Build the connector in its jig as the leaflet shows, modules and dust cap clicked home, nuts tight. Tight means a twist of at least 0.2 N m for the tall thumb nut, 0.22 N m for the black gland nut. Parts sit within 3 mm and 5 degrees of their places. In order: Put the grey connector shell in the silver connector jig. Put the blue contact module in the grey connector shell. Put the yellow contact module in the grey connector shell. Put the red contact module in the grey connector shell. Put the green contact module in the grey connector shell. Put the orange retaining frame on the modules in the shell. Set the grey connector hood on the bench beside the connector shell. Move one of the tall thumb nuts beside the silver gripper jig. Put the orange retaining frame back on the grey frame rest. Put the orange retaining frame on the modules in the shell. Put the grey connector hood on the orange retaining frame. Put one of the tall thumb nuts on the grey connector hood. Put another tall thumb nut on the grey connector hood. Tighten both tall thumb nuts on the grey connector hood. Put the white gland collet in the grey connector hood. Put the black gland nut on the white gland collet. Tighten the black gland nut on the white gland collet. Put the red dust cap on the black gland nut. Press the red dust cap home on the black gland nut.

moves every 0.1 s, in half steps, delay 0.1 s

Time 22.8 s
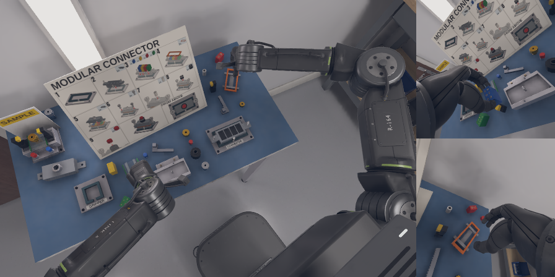C569 R527683386500600500498500600041t513512604i520566605m505566605r492534556l482533551e598620336 L464683289500600500560500420029t512482605i519441605m505440605r491464547l482465543e434619208

B510445542
B509450538
B508456533
B506464528
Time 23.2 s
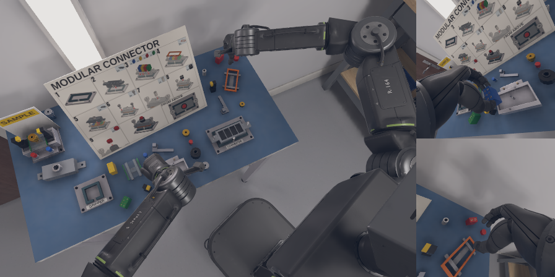C569 R522683398499600500486500599041t513512604i520566605m505566605r492534556l482533551e599620357 L472682294500600500569500428029t512482605i519441605m505440605r491464547l482465543e453619210

Lt502481495m500508498 B505472522
B503479515
B502487509
hold
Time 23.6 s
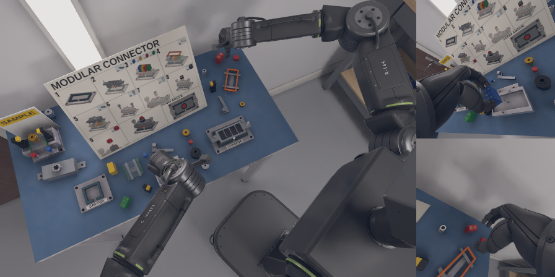C569 R519683403500600500480500598041t513512604i520566605m505566605r492534556l482533551e598620369 L475683297500600500574500432029t512482604i519441605m505440605r491464547l482465543e463619212

hold
hold
hold
hold
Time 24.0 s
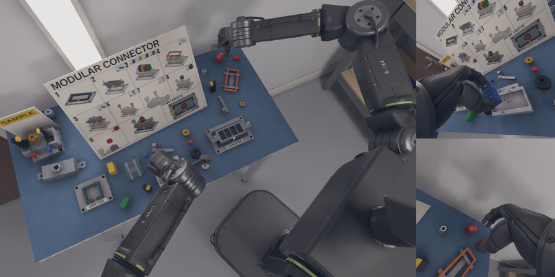C569 R519683403500600500480500598041t513512604i520566605m505566605r492534556l482533551e598620370 L475683296500600500574500432029t512482604i519441605m505440605r491464547l482465543e464619212

R504484501500510500500 L509484505
R502468501500522500500e477478493 L518472510
R500456500500534500500e466464487 L541470528497506501500e505466550
R499454502500540500500e458458482 L566480549497512503500e513450588
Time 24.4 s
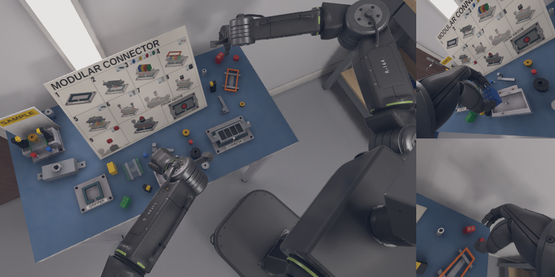C569 R519680403499600500487500599041t513512604i520566605m505566605r492534556l482533551e597619370 L477680298500600500574500432029t512482604i519441605m505440605r491464547l482465543e464618213

R499456508500544500500e452460478 L590488567494518506500e524436621
R501460515500546500500e447464476 L601494577493522508500e537440638
R501466523500548500500e441472474 L609498580491524510500t503482495e554438644
R499474529501548498500e437484473 L611498580492524510500e562452638
